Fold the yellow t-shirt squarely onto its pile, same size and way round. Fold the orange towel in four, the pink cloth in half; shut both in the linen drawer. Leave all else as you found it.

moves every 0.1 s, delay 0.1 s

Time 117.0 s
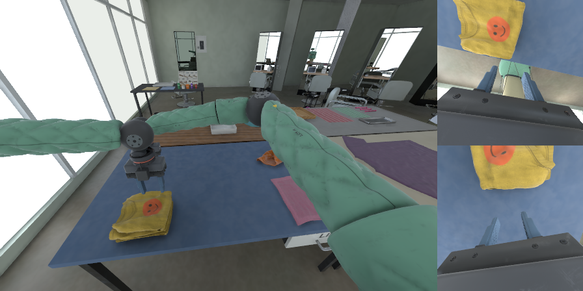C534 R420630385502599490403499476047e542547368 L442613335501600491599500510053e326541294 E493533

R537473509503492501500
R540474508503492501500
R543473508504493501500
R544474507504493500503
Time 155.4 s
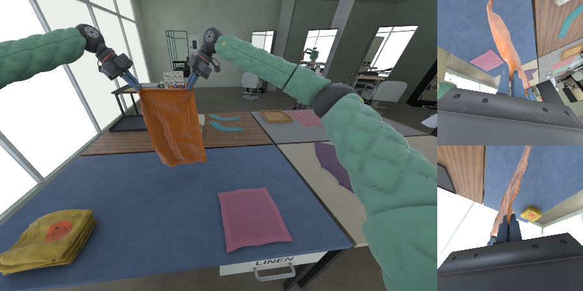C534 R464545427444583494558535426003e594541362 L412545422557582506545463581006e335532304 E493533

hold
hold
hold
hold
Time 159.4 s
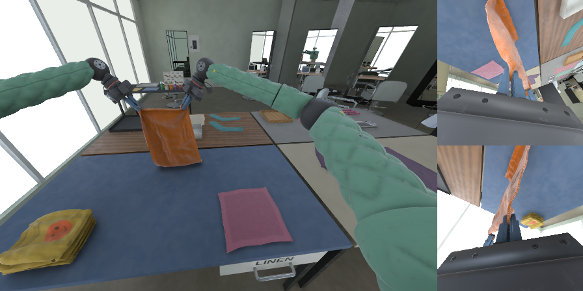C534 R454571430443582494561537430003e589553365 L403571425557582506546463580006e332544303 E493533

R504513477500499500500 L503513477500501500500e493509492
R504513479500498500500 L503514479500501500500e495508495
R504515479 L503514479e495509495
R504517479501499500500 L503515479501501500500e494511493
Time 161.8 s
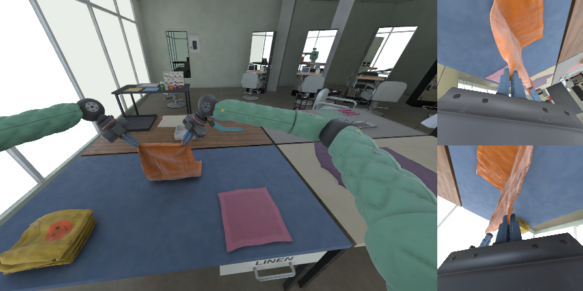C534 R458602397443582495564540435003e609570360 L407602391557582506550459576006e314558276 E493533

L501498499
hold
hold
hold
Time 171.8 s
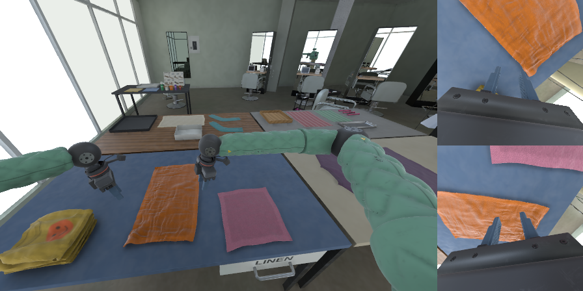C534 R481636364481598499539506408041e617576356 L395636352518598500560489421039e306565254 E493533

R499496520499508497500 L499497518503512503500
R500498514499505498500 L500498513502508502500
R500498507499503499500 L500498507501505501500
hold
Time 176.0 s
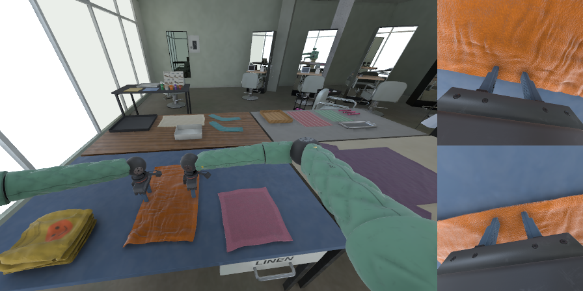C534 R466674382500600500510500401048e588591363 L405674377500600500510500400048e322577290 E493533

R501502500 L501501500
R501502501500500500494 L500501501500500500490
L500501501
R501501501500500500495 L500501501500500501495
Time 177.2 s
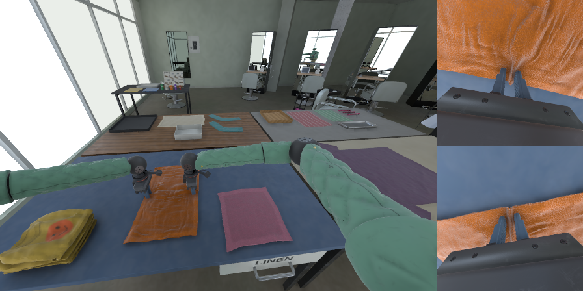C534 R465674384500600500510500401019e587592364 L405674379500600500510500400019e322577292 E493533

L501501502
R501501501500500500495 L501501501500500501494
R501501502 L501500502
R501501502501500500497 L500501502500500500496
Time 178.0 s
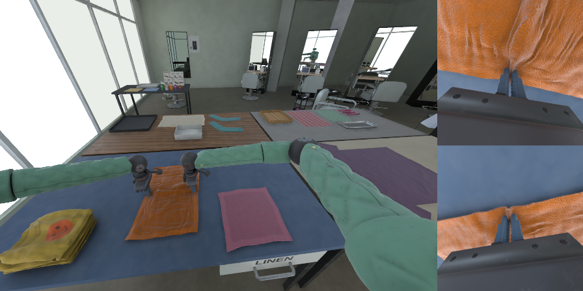C534 R465674386500600500510500400006e587591364 L404674381500600500510500400007e323577293 E493533

R501501501 L501501501
hold
R501502500
hold
R501501500
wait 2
R501495501 L501494500
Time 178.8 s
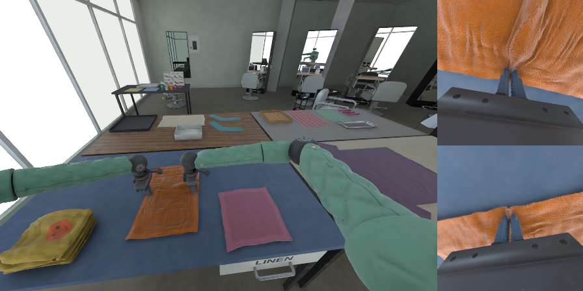C534 R465674386500600500510500400006e587591364 L404674381500600500510500400007e323578293 E493533

R501488502 L500488500
R501480502 L500479501501500500490
R500473503 L500472502
R500471503 L501471502
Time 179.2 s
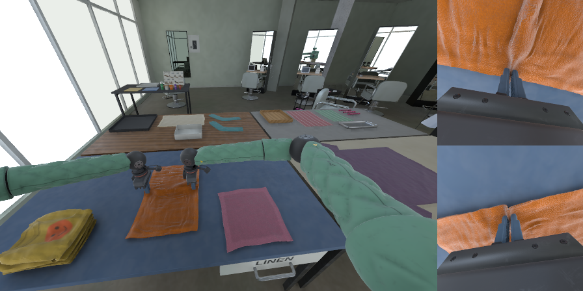C534 R465668387500600500510500400006e588589364 L404668381500600500510500400005e323576291 E493533

R501471504 L501471503e502489505
R501471507 L500471505
R500472508 L500471506
R500473508 L500472508
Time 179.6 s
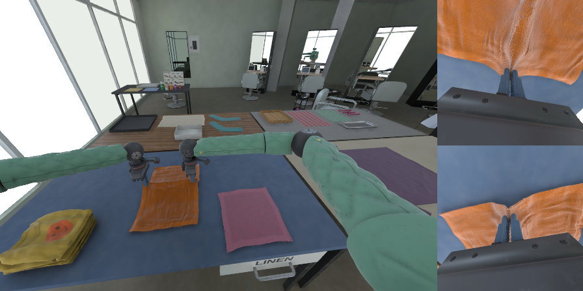C534 R465656390500600500510500400006e588583365 L404656384500600500510501400005e322571291 E493533

R500473508 L500473508
R499472509 L500473509
R499472510 L500472511
R500473511 L500473511e507491512
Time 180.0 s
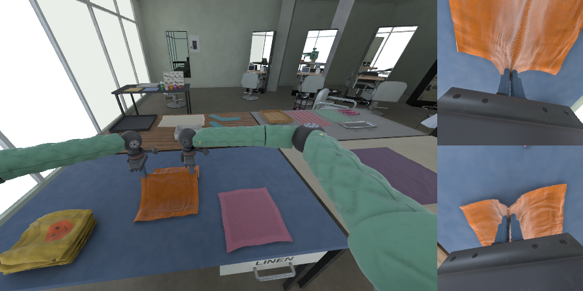C534 R465646394500600500510500401006e588577366 L404646387500600500510500400005e322567292 E493533

R500474512 L500474512e507490512
R500475512 L500474512
R500476513 L499475513
R499477514 L499476514
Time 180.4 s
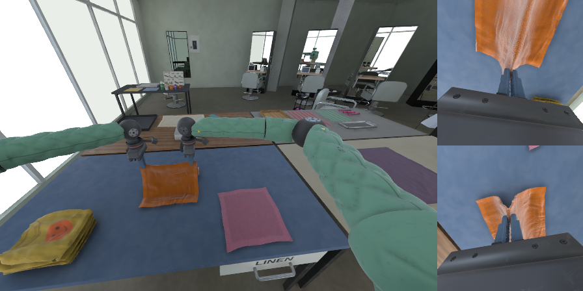C534 R464634400500600500510500400006e587571366 L403634393500600500510500400005e324563295 E493533

R499476515 L499476515
R499476516 L499476516
R499477516 L500477516
R499477516 L499476517e511491515
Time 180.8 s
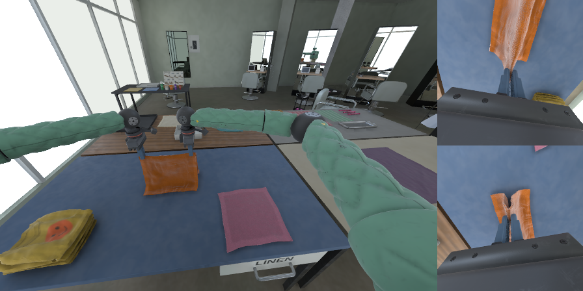C534 R463625407500600500510500401006e584567367 L402624400500600500510500400005e326559298 E493533

R499476516e486491503 L499476517
R499477516e486490502 L500476516e509495512
R499477516 L499478515e512498516
R499482513 L500483513
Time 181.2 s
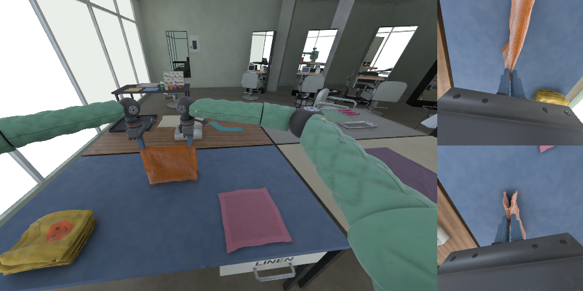C534 R463617414500600500510500400006e581562367 L402616407500600500510500401005e329555302 E493533

R500486510 L500486510
R502493504 L500492504
R502497500 L501496500
hold
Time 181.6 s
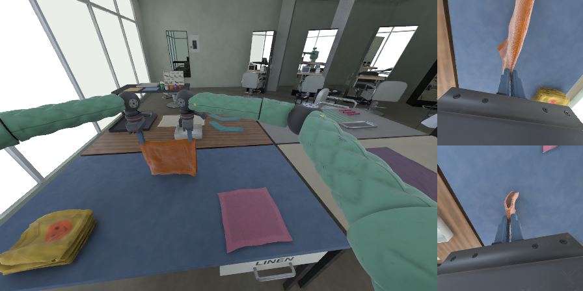C534 R462611418500600500510500400006e579558367 L401611412500600500510500401005e332553304 E493533

hold
hold
hold
hold
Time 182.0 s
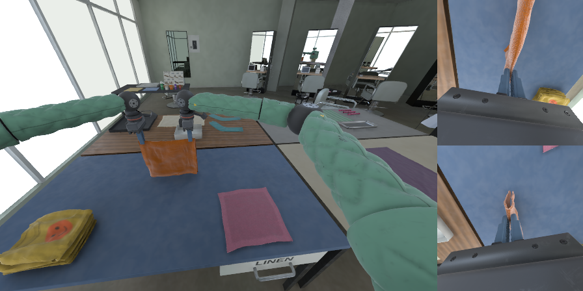C534 R462611418500600500510500400006e579558367 L401611412500600500510500400005e332553305 E493533

hold
hold
hold
hold
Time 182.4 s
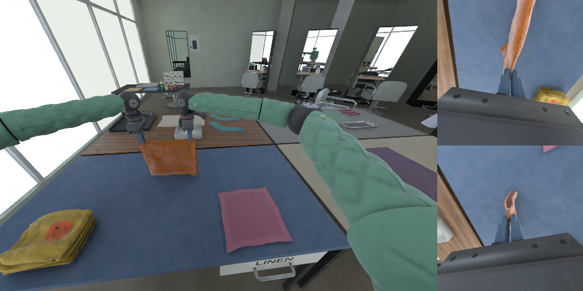C534 R462611418500600500510500400006e579558367 L401611412500600500510500400005e332553305 E493533

hold
hold
hold
hold
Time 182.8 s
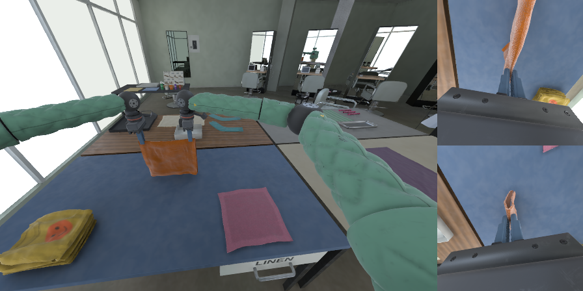C534 R462611418500600500510500400006e579558367 L401611412500600500510500400005e332553305 E493533

hold
hold
hold
hold
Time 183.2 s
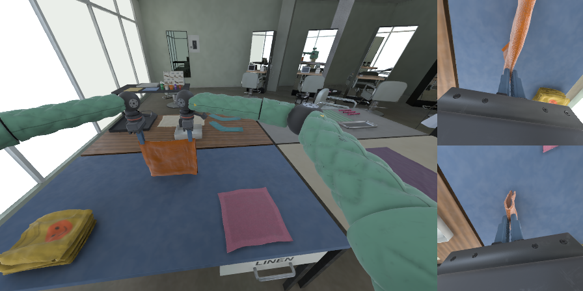C534 R462611418500600500510500400006e579558367 L401611412500600500510500400005e332553305 E493533

hold
hold
hold
hold
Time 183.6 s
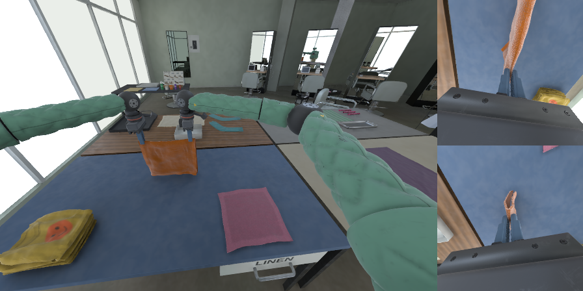C534 R462611418500600500510500400006e579558367 L401611412500600500510500400005e332553305 E493533

hold
hold
hold
hold
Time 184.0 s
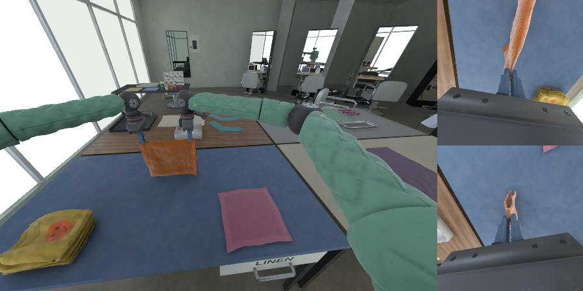C534 R462611418500600500510500400006e579558367 L401611412500600500510500400005e332553305 E493533

hold
hold
hold
hold
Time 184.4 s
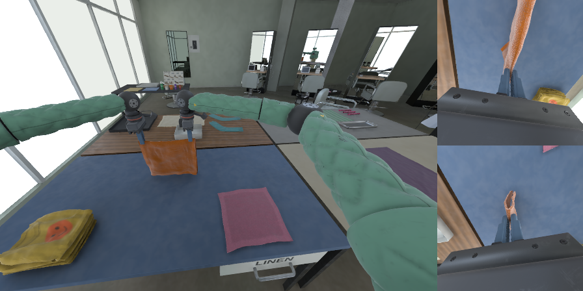C534 R462611418500600500510500400006e579558367 L401611412500600500510500400005e332553305 E493533

hold
hold
hold
hold
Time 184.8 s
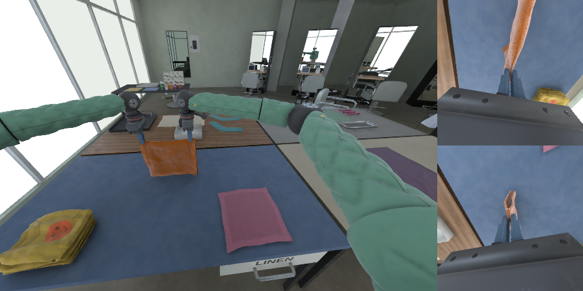C534 R462611418500600500510500400006e579558367 L401611412500600500510500400005e332553305 E493533

hold
hold
hold
R501503497501500501500 L502503497502500500500
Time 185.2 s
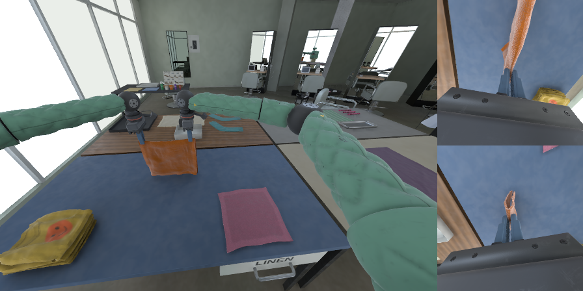C534 R462611418500600500510500400006e579558367 L401611412500600500510500400005e332553305 E493533

R501509494503500501500 L502509495503500500500
R502514490504500501500 L502514492505500500500
R502516487505500501500 L502517488506500500500
R502516484506500501500 L503517484505500501500
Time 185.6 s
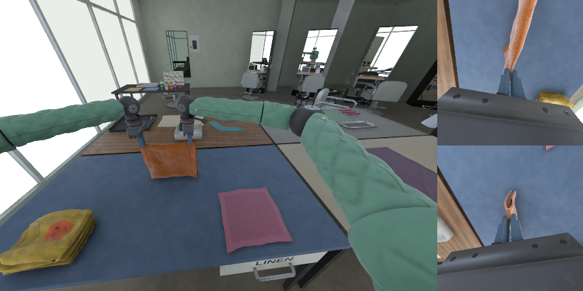C534 R463616415499600505510505401006e581560367 L402616409500600506510506401005e330555302 E493533

R502514481505500501500 L503515482505500501500
R504514479504500501500 L504513480505501500500e493507490
R504514478504500501500 L503514478505500500500e492506488
R503513479505500500500 L504513478504500501500
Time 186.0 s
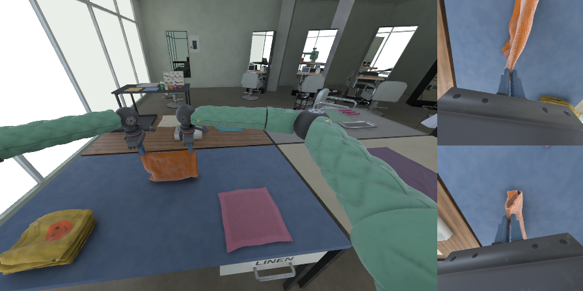C534 R463623408498599512510512401006e586563366 L402623402499599513509513401005e325558296 E493533

R503513479505500500500 L503513479504500501500
R503514480504500501500 L503513481505500500500
R503515481504500501500 L503515481505500500500
R503515481504500501500e499505500 L504515481504500501500
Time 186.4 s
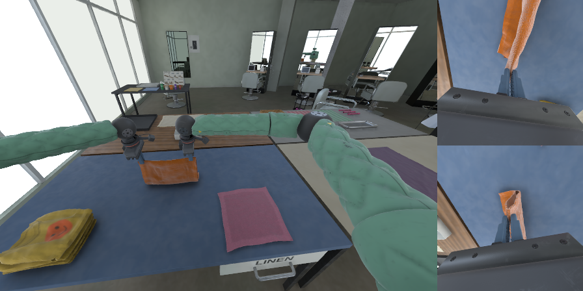C534 R464629399497598519510519402006e590566366 L403629393499598520510520403004e320560289 E493533

R503515481505500501500e499505500 L503515481504500501500
R503515481505500500500e499510500 L503515481505500500500e494507491
R503516481504500500500 L503516481505500500500
R503515481504500501500 L503515481505500501500
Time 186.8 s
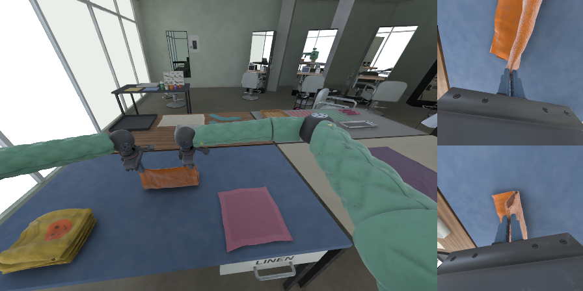C534 R465636391497596526510526404005e591567366 L404636385498596527510527404004e317563283 E493533

R504516481504500501500 L504516481504500501500
R504516482505500501500 L504516481504500500500
R503516482504500500500 L503515482505500500500
R502516481503500500500 L503515482504500501500
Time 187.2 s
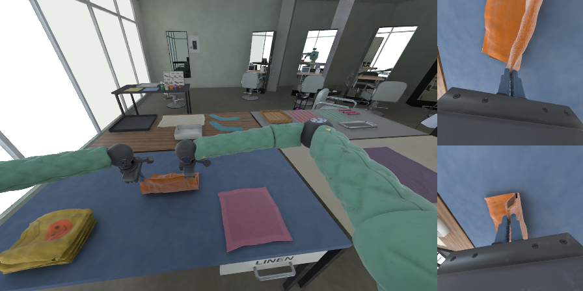C534 R466644384496594533509533406005e593572365 L405644378497594533509533406004e314567277 E493533

R502515481503500500500 L502516482503500501500
R504516481503500500500 L503516482503500500500
R503516482503500501500 L504516482503500500500
R503516482503500501500 L503515482503500501500
